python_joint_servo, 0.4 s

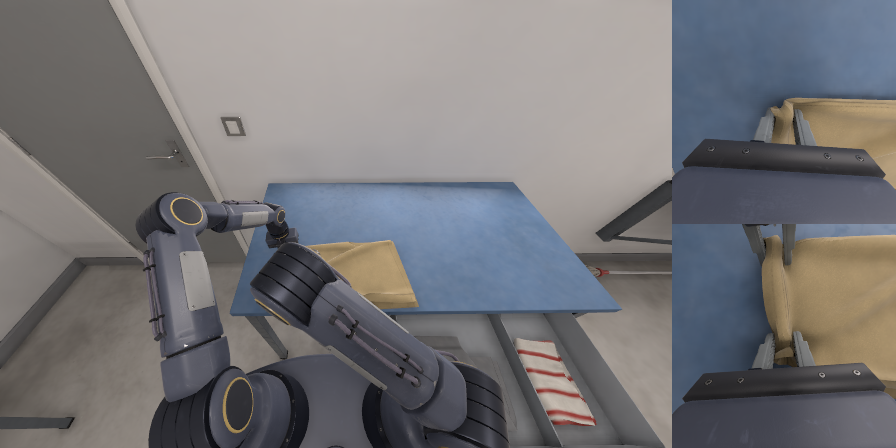R joints -66 78 -18 90 -55 25 101, 431 167 214, 53 -3 -85, 10 -99 10, 26. L joints 12 61 15 78 -38 48 28, 561 183 211, 0 -11 -99, 9 -99 10, 26. Torso joints 592. Base. Camera 50 1 960, 66 -1 -75, -1 -100 0
right.servo_j([-1.146, 1.360, -0.322, 1.565, -0.962, 0.436, 1.765])
right.gripper.move(0.026)
left.servo_j([0.214, 1.061, 0.269, 1.361, -0.669, 0.838, 0.491])
left.gripper.move(0.026)
torso.move(0.592)
base.move(0.000, 0.000, 0.000)

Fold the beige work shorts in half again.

right.servo_j([-1.130, 1.371, -0.300, 1.544, -0.946, 0.501, 1.719])
right.gripper.move(0.014)
left.servo_j([0.261, 1.079, 0.326, 1.356, -0.671, 0.833, 0.470])
left.gripper.move(0.013)
torso.move(0.591)
